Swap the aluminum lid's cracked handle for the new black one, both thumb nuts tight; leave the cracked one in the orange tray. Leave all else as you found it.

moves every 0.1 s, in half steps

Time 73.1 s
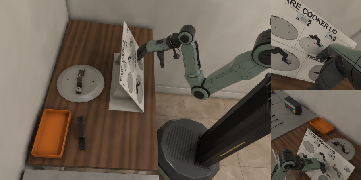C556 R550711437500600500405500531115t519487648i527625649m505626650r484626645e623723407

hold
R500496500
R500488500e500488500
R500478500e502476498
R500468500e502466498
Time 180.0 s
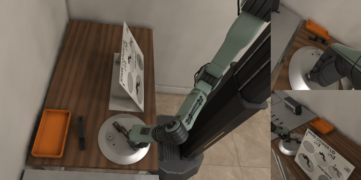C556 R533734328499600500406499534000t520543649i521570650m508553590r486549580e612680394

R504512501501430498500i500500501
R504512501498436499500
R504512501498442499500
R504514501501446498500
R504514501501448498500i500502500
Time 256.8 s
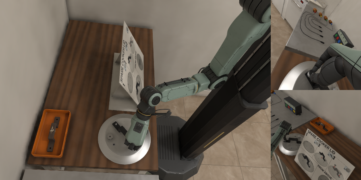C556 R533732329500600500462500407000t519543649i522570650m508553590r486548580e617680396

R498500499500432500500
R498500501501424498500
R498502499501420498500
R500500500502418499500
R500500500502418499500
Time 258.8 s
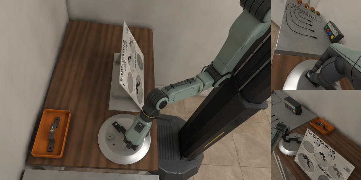C556 R532733329499600498440498420000t519543649i522569650m508553590r486548580e622680399

R503516503504550499500
R501514502502550499500
R503512503502548499500
R503512503502548499500
R501512502502550499500
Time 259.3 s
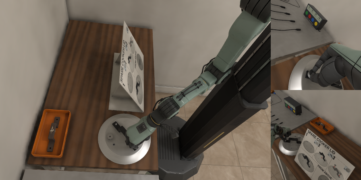C556 R533734329500600499411499454000t519543649i521570650m508553590r486548580e623679403

R501512502502552499500t501500499
R501512502502554499500
R501512502502556501500
R501512502502560499500i499503501
R501512502501564498500t500504499i500497499m500500499r500500499
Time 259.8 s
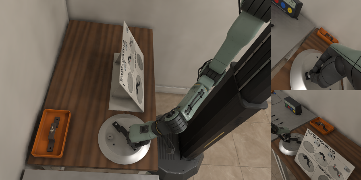C556 R533734329499600499401499510000t520543648i522569650m508553590r486548580e617680400

R501512502501572498500t501510497i502490497m500500496r500500497
R501512502503580497500t501516495i502485494r500500496
R502512501503584497500i503485494m500500496
R502510501502588499500i502486495m500500496r500500497
R504510501502572499500t502513496i502487496m500500496r500500497
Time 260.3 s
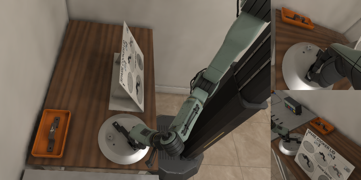C556 R532734329499600500435500576000t519545648i522567649m508553584r486549575e604679382

R502510501502538499500t502512496i502489496m500500496r500500497
Rt502510497i502490497m500500496r500501497
Rt502507498i501494498r500501497
Rt501505498i500496498m500500497r500501497
R502506501501492498500t501503499i500498499m500501497r500501497
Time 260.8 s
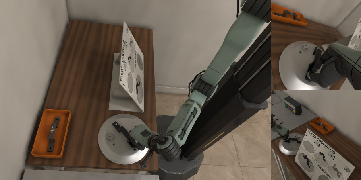C556 R533734329500600500442500581000t519545648i522567649m508553579r486550570e601679378

R500496500501478498500m500501499
R500490500500460500500t501505499i501495499r500501500
R500490500498438501500t501510497i502490497
R501496502498424501500t500509497i501491497r500501500
R501498502499420502500t499495502i499506502m500499506r500499506
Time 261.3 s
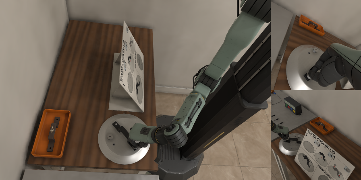C556 R533733329501600501409501541000t520549647i523563648m508554578r486551569e609680389

R499498502499422502500r500499507
R498500499498428501500
R498500499497434503500m500500503r500499506
R500498500497440503500m500500503
R500498500498460501500
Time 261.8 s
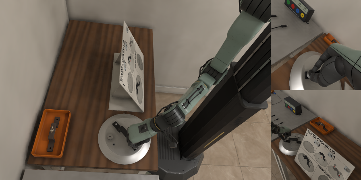C556 R533733329500600501402501479000t519543649i522570650m508553586r486549580e619680402

Rm500500503
R500500500m500500503
Rm500500503
R500500500500490500500
R500500500500472500500
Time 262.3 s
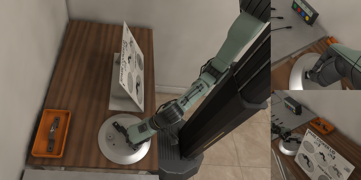C556 R533733329500600501404500470000t520543649i522570650m508553589r486549580e621679402

R499500502498458501500
R499500502498452501500
R500500500500450500500
R498500499500450500500
R498500499500450500500
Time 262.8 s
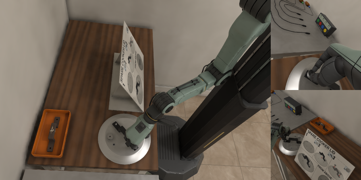C556 R533733329500600500428500431000t520543649i522570650m508553590r486549580e623679401

R500500500500452500500
R500500500500450500500
R499500502501444498500
R499500502501440498500
R498500499501436498500
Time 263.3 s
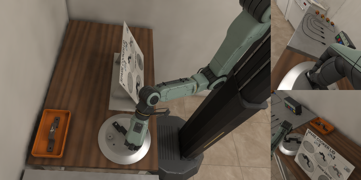C556 R533733329499600500473500404000t520543649i522570650m508553590r486549580e616680395

R498500499501428498500
R500500500501422498500
R500500500501420498500
R500500500501418498500
R500500500502418499500
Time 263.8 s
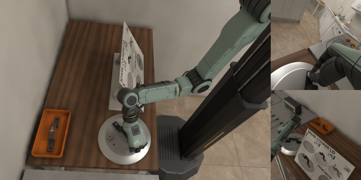C556 R533732329499600499546499411000t520543649i522570650m508553590r486549580e596679387

R500504500502426499500
R500514500502442499500
R501518502502476499500
R501514502502532499500
R501514504502574499500
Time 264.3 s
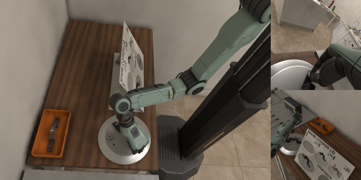C556 R533734329500600499558499419000t519543649i522569650m508553590r486549580e588677383

R501514504502590499500i499501500
R501514504502590501500
R501514502502586501500
R501512502502582501500
R501512504502574501500t500499499
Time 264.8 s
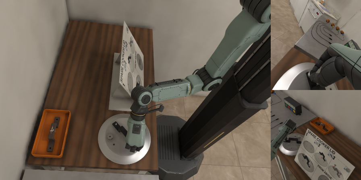C556 R533734329501600499489499401000t519543649i521570650m508553590r486549580e610680392

R501512504502568501500
R499512504502564501500
R501512504502558501500
R501512504502552501500t500500501
R501512504502550501500
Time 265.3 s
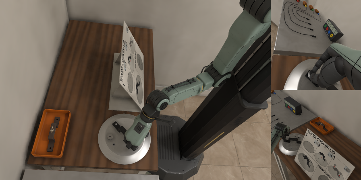C556 R533734328500600499438499422000t519542648i522569650m508553590r486549580e622680399

R503512505502550499500
R503512505502550499500i499501501
R501512504502550501500
R501512504502550501500
R503514505502550499500
